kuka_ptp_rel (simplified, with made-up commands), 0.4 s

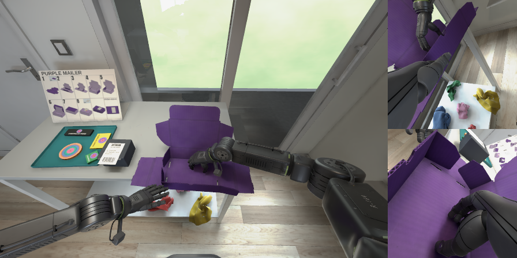R joints 58 34 -86 94 70 -42 -12, 473 -19 815, 0 0 -100, 32 95 0, 42, tips 14 10 105, 18 65 105, 3 66 105, -10 66 102, -24 68 92. L joints 5 71 -51 136 32 -38 26, 300 159 827, -4 -12 -99, -72 69 -5, 24, tips 47 -87 62, 22 -118 84, 4 -129 86, -15 -121 82, -34 -103 71. Torso joints 743. Base. Head 0 45. Camera 130 1 1416, 71 0 -71, 0 -100 0

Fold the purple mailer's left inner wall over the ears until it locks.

R: PTP_REL {A1 -0.02, A2 0.09, A3 0.02, A4 0.10, A5 -0.01, A6 0.02, A7 0.00}
R: GRIP(21.1)
R: SET_thumb({thumb_x 0.6, thumb_y 8.7, thumb_z -2.6})
R: SET_index({index_x 0.0, index_y -3.8, index_z -1.6})
R: SET_middle({middle_x 0.0, middle_y -3.0, middle_z -1.3})
L: PTP_REL {A1 -23.35, A2 10.92, A3 15.19, A4 -8.62, A5 -22.47, A6 31.86, A7 14.48}
L: SET_ring({ring_x 1.3, ring_y -0.3, ring_z 1.1})
